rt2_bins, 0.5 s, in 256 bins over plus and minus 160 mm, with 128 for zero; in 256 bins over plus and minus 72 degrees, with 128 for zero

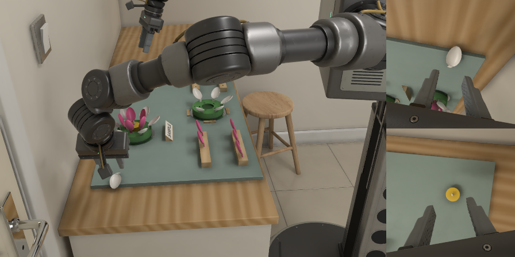R 731 -259 160, 29 17 -94, 52 -85 0, 49. L 647 372 89, 8 -48 -87, 99 17 0, 37. Base. Camera 299 1152 679, 15 -84 -51, -99 -16 -3

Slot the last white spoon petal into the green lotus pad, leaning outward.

0 128 128 128 128 128 128 142 129 131 115 127 128 125 170 128 128 128
